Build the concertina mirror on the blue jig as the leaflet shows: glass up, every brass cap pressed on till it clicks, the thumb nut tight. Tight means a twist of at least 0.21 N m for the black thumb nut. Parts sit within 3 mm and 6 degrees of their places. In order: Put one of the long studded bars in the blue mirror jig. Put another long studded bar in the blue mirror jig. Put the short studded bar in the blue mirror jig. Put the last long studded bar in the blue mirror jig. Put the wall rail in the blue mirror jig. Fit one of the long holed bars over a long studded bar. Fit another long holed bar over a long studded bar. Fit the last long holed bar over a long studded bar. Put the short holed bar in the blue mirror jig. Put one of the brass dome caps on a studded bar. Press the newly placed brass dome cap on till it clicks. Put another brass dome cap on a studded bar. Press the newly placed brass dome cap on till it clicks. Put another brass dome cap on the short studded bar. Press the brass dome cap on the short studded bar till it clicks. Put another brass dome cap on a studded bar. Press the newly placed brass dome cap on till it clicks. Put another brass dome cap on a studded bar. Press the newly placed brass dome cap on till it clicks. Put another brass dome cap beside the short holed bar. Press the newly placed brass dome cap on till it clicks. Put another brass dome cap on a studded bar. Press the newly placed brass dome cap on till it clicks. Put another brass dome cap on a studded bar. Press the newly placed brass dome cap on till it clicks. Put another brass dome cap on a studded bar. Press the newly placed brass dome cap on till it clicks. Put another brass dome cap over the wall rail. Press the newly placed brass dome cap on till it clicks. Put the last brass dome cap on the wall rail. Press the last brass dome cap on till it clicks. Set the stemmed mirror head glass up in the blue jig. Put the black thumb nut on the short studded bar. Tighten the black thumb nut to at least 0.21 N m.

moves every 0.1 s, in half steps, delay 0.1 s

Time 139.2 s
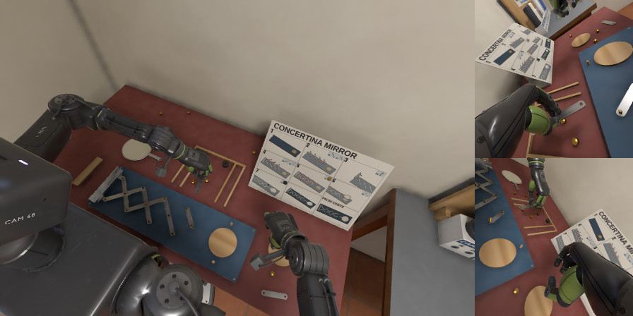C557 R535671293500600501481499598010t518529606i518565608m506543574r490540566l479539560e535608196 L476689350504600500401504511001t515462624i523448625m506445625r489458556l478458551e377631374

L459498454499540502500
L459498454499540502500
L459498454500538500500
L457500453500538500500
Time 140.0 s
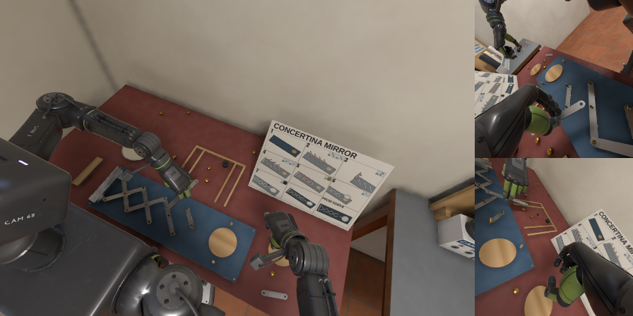C557 R535671293500600501482499598010t518529606i518565608m506543574r490540566l479539560e535609196 L459689330503600498423504563001t515462624i523448625m506445625r489458556l478458551e370631374

L459502454499538502500e506502500
L461506455500538500500
L465510461500534500500
L471514469500528500500
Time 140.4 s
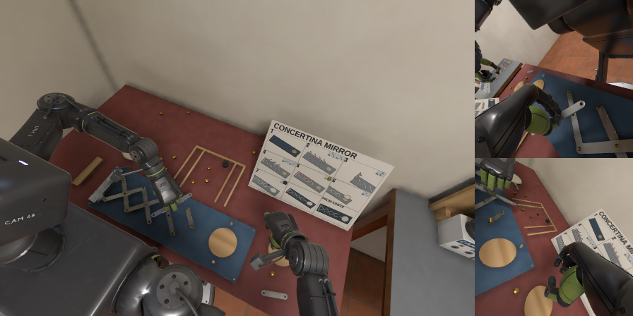C557 R535671293500600501481499598010t518529606i518565608m506543574r490540566l479539560e535609197 L450690320502600497444504582001t515462624i523448625m506445625r489458556l478458551e371632374

L481520481500522500500
L489524490499516502500
L495516496499508502500
hold
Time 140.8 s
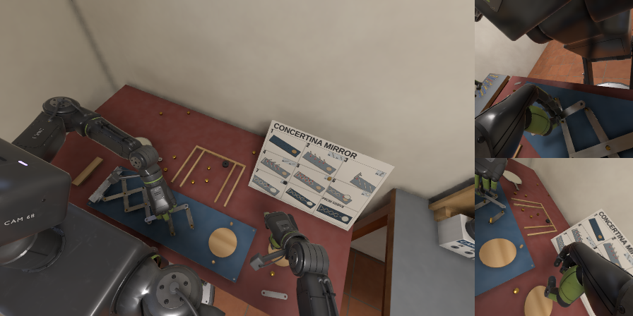C557 R535671293500600501481499598010t518529606i518565608m506543574r490540566l479539560e535609196 L446694315501600497459504591001t515462624i523448625m506445625r489458556l478458551e372635374

L498498499
L498498499501500498500
hold
hold
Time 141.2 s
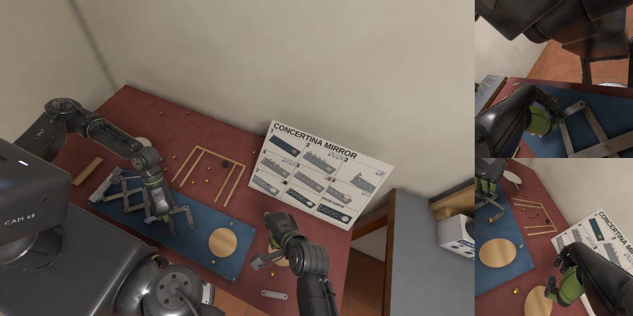C557 R535671293500600501482499598010t518529606i518565608m506543574r490540566l479539560e535609196 L446695315501600497460504592001t515462624i523448625m506445625r489458556l478458551e373635373

L498502499
L497508501501502498500
L497510501
L497510501501502496500
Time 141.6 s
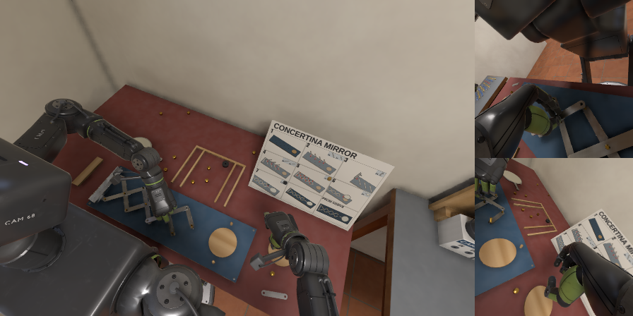C557 R535671293500600501482499598010t518529606i518565608m506543574r490540566l479539560e535609196 L446696315502600497461504592001t515462624i523448625m506445625r489458556l478458551e373636373

hold
hold
hold
L498500499499500502500
L499504502
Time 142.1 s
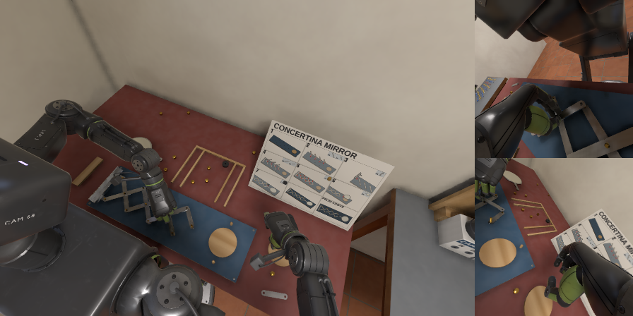C557 R535671293500600501482499598010t518529606i518565608m506543574r490540566l479539560e535609196 L446697315503600497461504592001t515462624i523448625m506445625r489458556l478458551e372637373

L499506502499498502500
L498504499
L498498499500500500500
hold
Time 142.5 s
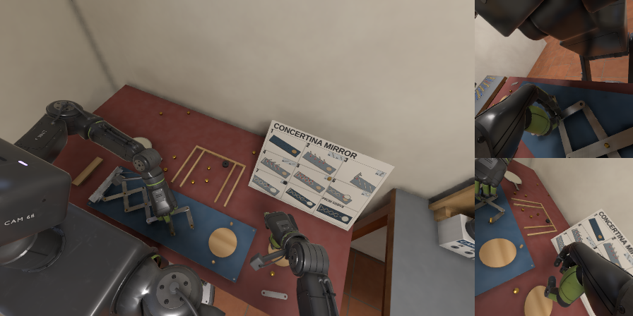C557 R535671293500600501482499598010t518529606i518565608m506543574r490540566l479539560e535609196 L447698316502600497460504592001t515462624i523448625m506445625r489458556l478458551e373637373

hold
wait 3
L496496499
L495496496
hold
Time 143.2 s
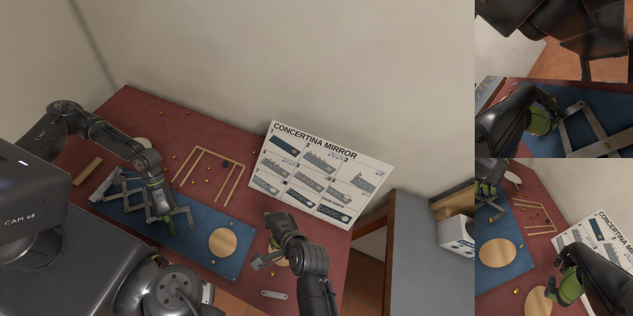C557 R535671293500600501482499598010t518529606i518565608m506543574r490540566l479539560e535609196 L446698315502600497461504592001t515462624i523448625m506445625r489458556l478458551e373637373

hold
hold
L497498501501498498500
hold
L499498502
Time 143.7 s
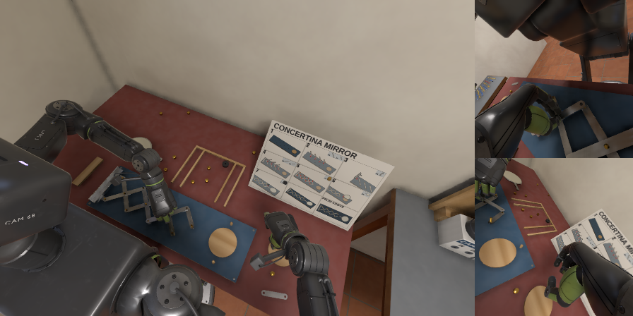C557 R535671293500600501482499598010t518529606i518565608m506543574r490540566l479539560e535609196 L446698315503600497460504592001t515462624i523448625m506445625r489458556l478458551e372637373

L499502502
L498504499
L498504499
L498504499
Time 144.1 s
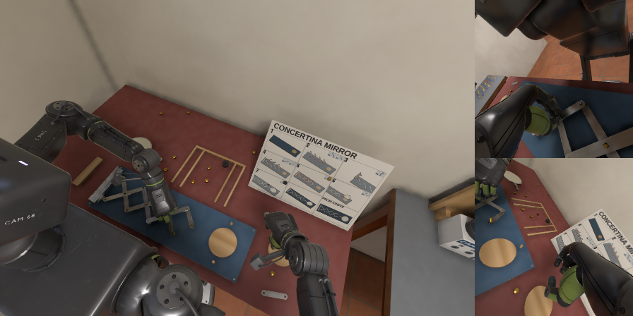C557 R535671293500600501481499598010t518529606i518565608m506543574r490540566l479539560e535609196 L446698316503600497460504592001t515462624i523448625m506445625r489458556l478458551e372638373

L498504499
L498506499
L498506499
L498506499
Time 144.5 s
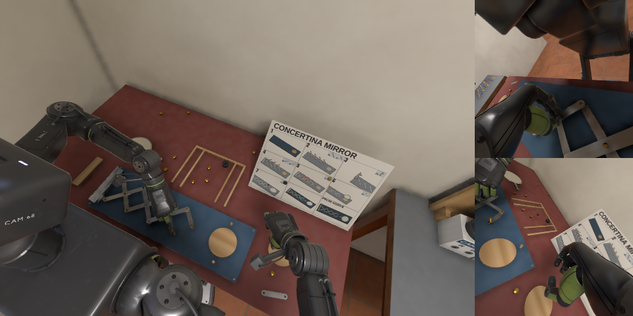C557 R535671293500600501481499598010t518529606i518565608m506543574r490540566l479539560e535609196 L446700316503600497460504592001t515462624i523448625m506445625r489458556l478458551e372639373

L498506499
hold
L498500499
hold
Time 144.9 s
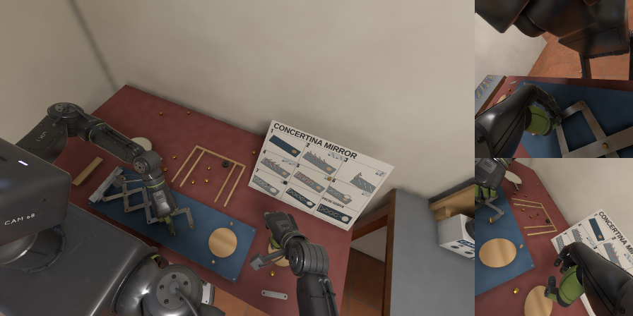C557 R535671293500600501482499598010t518529606i518565608m506543574r490540566l479539560e535609196 L446701316503600497460504592001t515462624i523448624m506445625r489458556l478458551e372639373

hold
Rt500499501i500501502m500500501
Rt500493509i499509511m499501512
Rt501479517i500525517m498512533
Rt500470516i504535514m499542547
Rt498468508i505530505m500555539
Rt498478500i506516499m502550518
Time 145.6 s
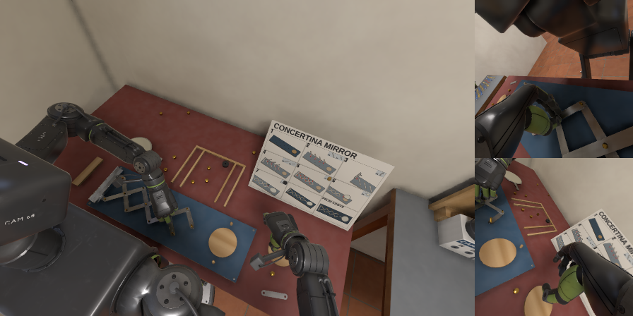C557 R535671293500600501482499598046t518510622i517589625m505554607r490540566l479539560e535609196 L446701316503600497460504592001t515462624i523448624m506445625r489458556l478458551e372639373

Rt498488499m502528503
Rm501512499
Rt499498500
Rm500502500
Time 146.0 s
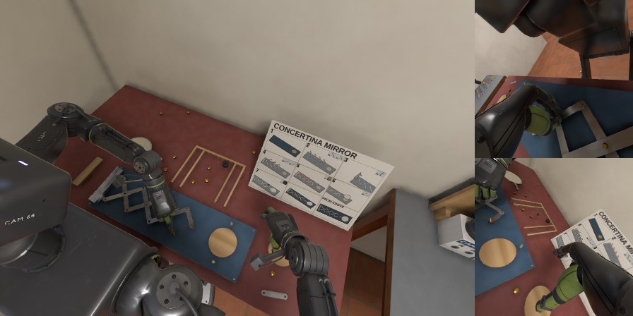C557 R535671293500600501481499598096t516488623i523604625m506604625r490540566l479539560e535609196 L446701316503600497460504592001t515462624i523448624m506445625r489458556l478458551e372639373

Rt500505501i500498500m500498500 Lm500504498r500499500
R501504485500504500500t500512501i500488500m500488500 Lt501495498i500500499m500502498r500500501l500501501
R503514465500508500500t500512501 Lt500502500i501494501m500496500r500500503l501501504
R507524441502512501500t500513500m500488500 Lt500508501i501488501m500491500r500502508l501501505
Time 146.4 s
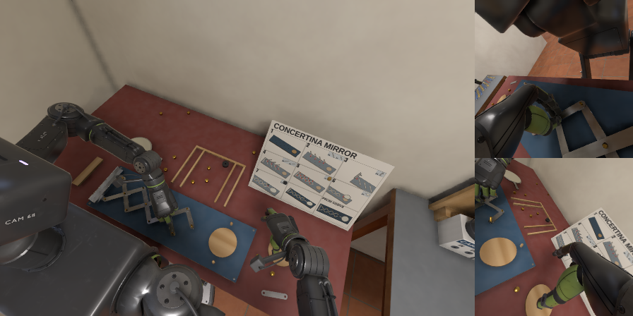C557 R536672291500600501483499599087t515496624i523595627m506599625r490540566l479539560e534608196 L447701316503600497460504592001t515462623i523448624m506444625r490458556l478458551e372639373

R511530424503514499500t500512500i501492499m500488500 Lt500510501i501488501m500490500r500501506l501502505
R515536412503518499500t500513500i501488500m500488500 L496496499t500509501m500493500l500501503
R515540406500520500500t500514500i500487500m500488500 L498492499r500500502
R517544407500520500500t500512500i500487500m500488500e423510454 L496476501500498500500r500500502l500500502
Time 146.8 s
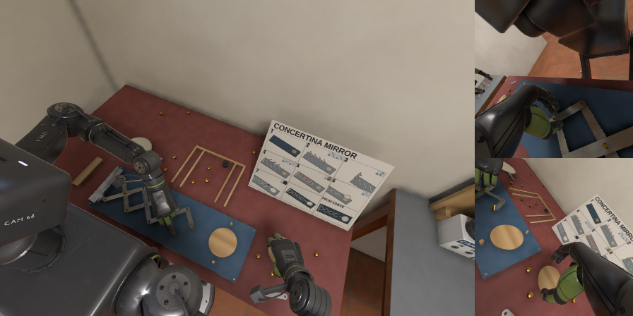C557 R539679274500600502495498600058t515510624i524583625m506584625r490540566l479539560e521604186 L446701315503600497460504592021t515471624i524436625m506435625r490459563l478460557e372639373

R517550408500520500500t500510500i500488500m500488500 L492458504500494500500r500500502
R513556426502518501500t500509500i500489500m500488500 L478444514500486500500r500500502
R507558448501516498500t500508500i500495500m500495500 L459440528500476500500l501500501
R503554472501512498500t500502500i500496500m500495500 L436448546500468500500r500501501
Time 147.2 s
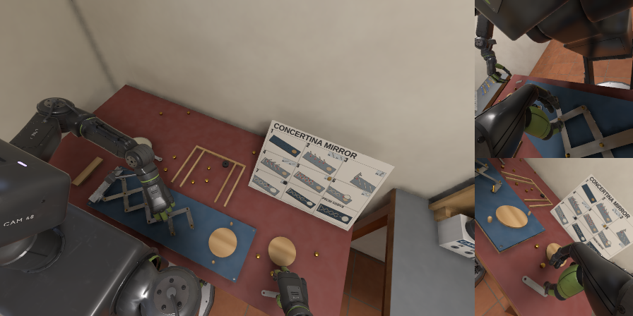C557 R543691257500600504509496599031t515523624i524569625m506570625r490540566l479539560e506608177 L443691317503600498453504588022t515472624i524435625m506435625r490459565l478460558e368635373

R500546487500510500500t500503500 L421462558500466500500t500499500e369458468
R499528497t500502499m500497499l500500499 L413472561501466503500l500501501e364466451
R500510500498502499500t500501500m500499500l500499500 L413476563501466503500e370474434
Rt500502500i500499500m500498500 L411478563499464502500e374474419
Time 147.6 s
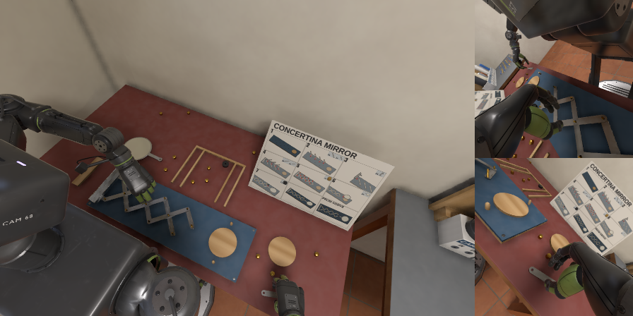C557 R543699254500600504515496599025t515527624i524566625m506566625r490540566l479539559e506611177 L426683329503600499432503574022t515472624i524435625m506434625r490460566l479461559e342627366

Rt500499500i499500500m500500501l500500501 L410478564499464502500
Rt500501500i499500500 L411480563501466503500
Ri500501500m500501500 L412478565501466503500
L412478565499464502500
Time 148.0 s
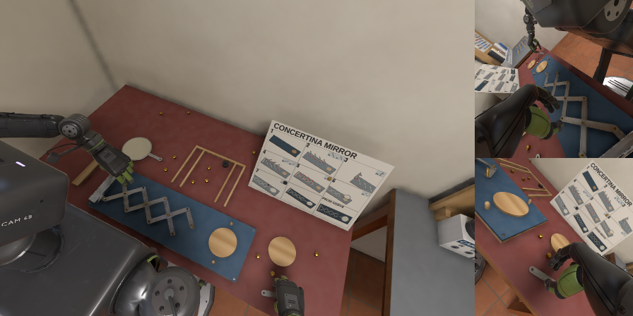C557 R543699254501600503515496599024t515527624i523566625m506566626r490540566l478539560e507611177 L407679342503600500415502553021t515471624i524435625m506434625r490460566l478461560e317622346

Ri501500500 L414478566499464502500
L414480566499464504500
L412480565499466504500
L420480559499468502500
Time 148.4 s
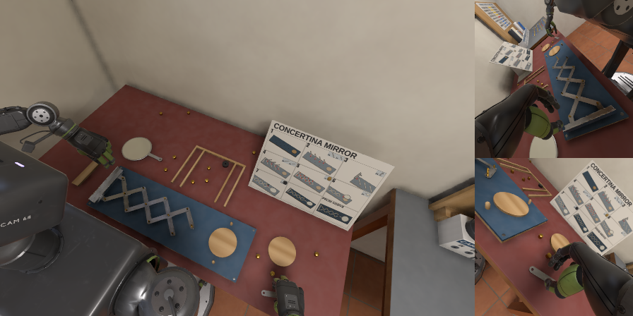C557 R543699254501600503515496599024t515528624i524566625m506566625r490540566l478539560e507611177 L388674356502600500404502529021t515471624i524435625m506434625r490460566l478461560e305619327

L434484549499472502500
L448488541501480503500
L459490533501486503500e493506483
L476492521499492502500
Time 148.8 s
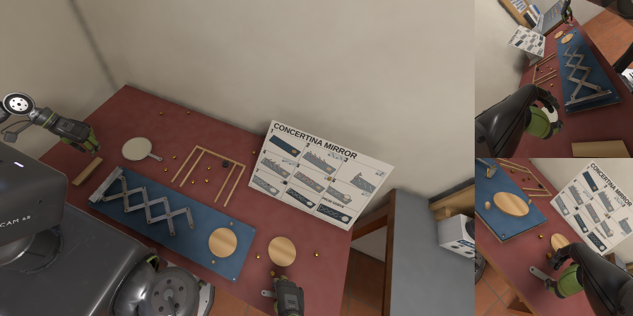C557 R543699254501600503515496599024t515528624i524566625m506566625r490540566l478539560e507611177 L374671366501600500401501511021t515471624i524435625m506434625r490460566l478461560e301618316

hold
hold
hold
hold
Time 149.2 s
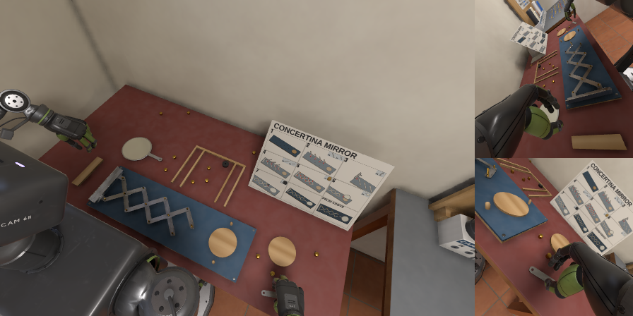C557 R543699254501600503515496599024t515528624i524566625m506566625r490540566l478539560e507611177 L372670367500600500400500508021t515471624i524435625m506434625r490460566l478461560e301619315

hold
L503502503
L505502504
L505500504500498500500
hold
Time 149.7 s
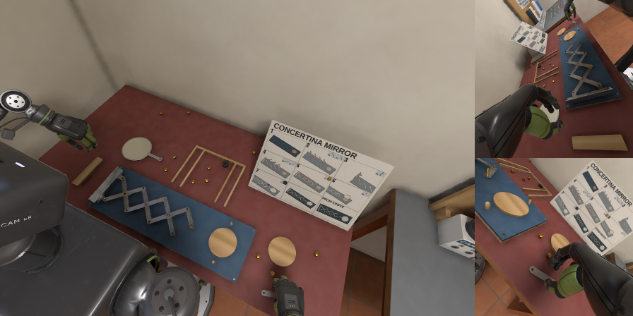C557 R543699254501600503515496599024t515528624i524566625m506566625r490540566l478539560e507611177 L372671367500600500400500508021t515471624i524435625m506434625r490460566l478461560e301619316

hold
L499500502
R500506500
R500520500
R502528501
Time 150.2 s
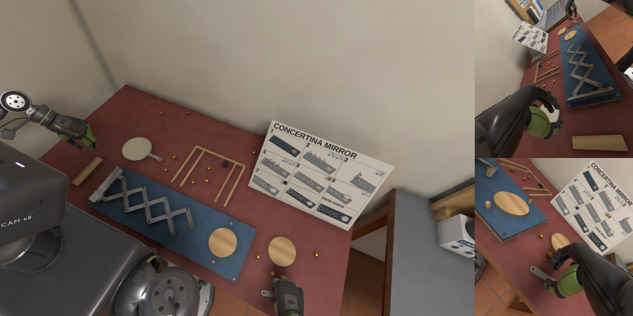C557 R543700254501600503515496599024t515528624i524566625m506566625r490540566l478539560e507611177 L372671368500600500400500508021t515471624i524435625m506434625r490460566l478461560e301619316

R501528503
R501522503
R501516503
R502512501
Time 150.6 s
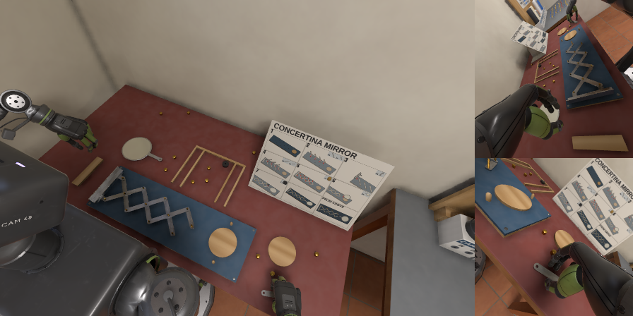C557 R543706254501600503515496599024t515528624i524566625m506566625r490540566l478539560e509614178 L373671368500600500400500508021t515471624i524435625m506434625r490460566l478461560e301619316

R500508500
R500506500
R500504500t499499500
R502502501t500503501i500495500m500495500
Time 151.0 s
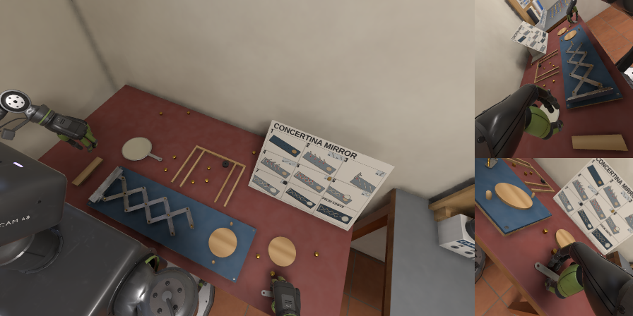C557 R543707254501600503515497599023t515528624i524566625m506566625r490540566l478539560e510614178 L372671368500600500400500508021t515471624i524435625m506434625r490460566l478461560e301619316

hold
Rt500504500i500495500m500495500
Rt500506500i500495500m500495500
R501502503t500507499i500495500m500495500
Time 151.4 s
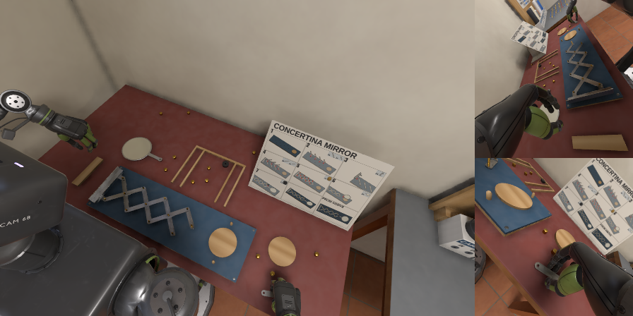C557 R543707254501600503515497599017t515530625i524561625m506561625r490540566l478539560e510614178 L372671368500600500400500508021t515471624i524435625m506434625r490460566l478461560e301619316

Ri500495500m500495500
Rt500506500i500495500m500499500
R502500501t500503499i499499499m500499499
Rt500507498i499498499m500497499r500500499l501500498
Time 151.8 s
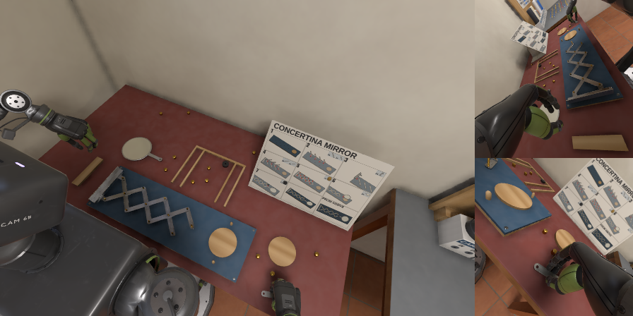C557 R543706254501600503515497599008t515534625i524556626m506557626r490540566l478539560e510614178 L372671368500600500400500508021t515471624i524435625m506434625r490460566l478461560e301619316

Rt501507497m500496498r500500497
Rt501508497i499497499m500495498l501500497
Rt501506498i499497499r500500497
Rt501507498i499497499m499495498r500500497l501500497
hold
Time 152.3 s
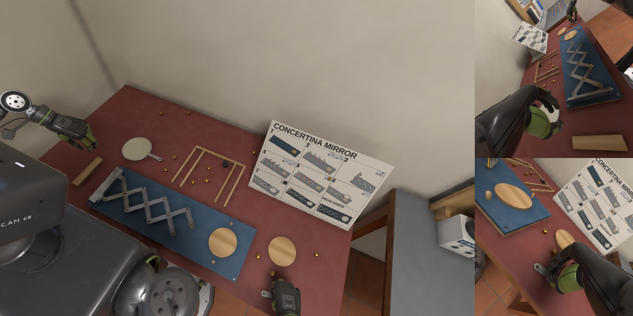C557 R543706254501600504515496599002t515538623i523554624m507556625r490540563l479539557e510614178 L372671368500600500400500508021t515471624i524435625m506434625r490460566l478461560e301619316

Rr500500497l501501498
R502496501r500500497l500500498
R502490501
R499476502r500501497l500500498
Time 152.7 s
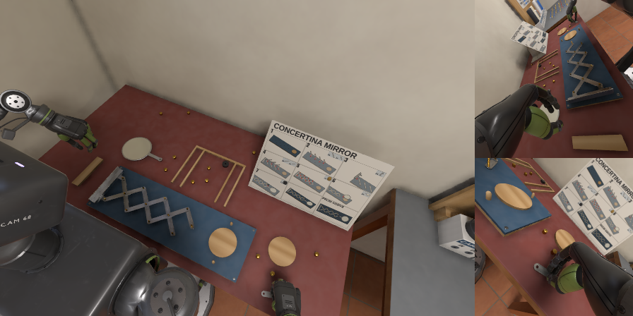C557 R543706254501600503515497599001t515539623i523554624m506556625r490540560l479540554e510614178 L372671368500600500400500508021t515471624i524435625m506434625r490460566l478461560e301619316

R497458503500498500500
R496450505500490500500
R494452506499478502500r499501499l500501499
R488460511501470503500
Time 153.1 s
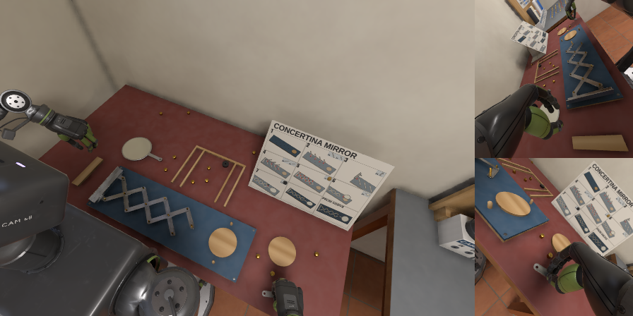C557 R542699254501600503512497599000t515539623i522552624m506557625r490541557l479540552e506611177 L372671368500600500400500508021t515471624i524435625m506434625r490460566l478461560e301619316

R485468514500464500500
R482474515500462500500r500502499l500501499
R479478518500462500500
R476484519499462502500
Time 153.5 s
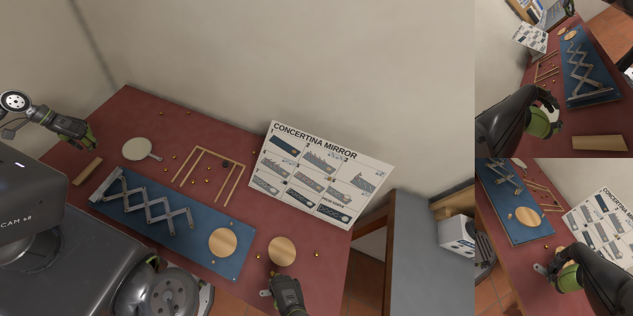C557 R539691256500600504487496599000t515539623i522552624m506557625r490542556l478541552e506613176 L372671367500600500400500508021t515471624i524435625m506434625r490460566l478461560e301619316

R474488521499462502500
R471492522500462500500
R471496522502462501500
R469498521502462501500
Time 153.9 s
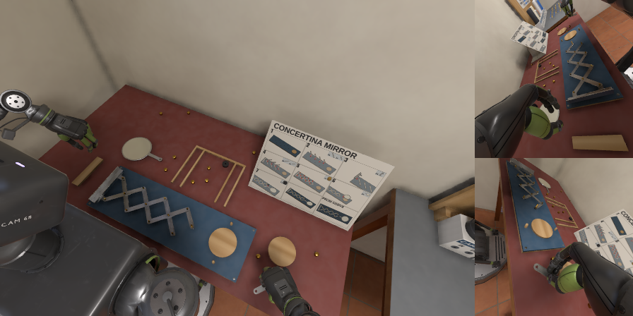C557 R533689260499600503460497591000t515539623i522552624m506557625r490543556l478541551e512614179 L372671368500600500400500508021t515471624i524435625m506434625r490460566l478461560e301619316

R470498519499462502500
R470498519499462502500
R471500522500462500500
R471500522500462500500
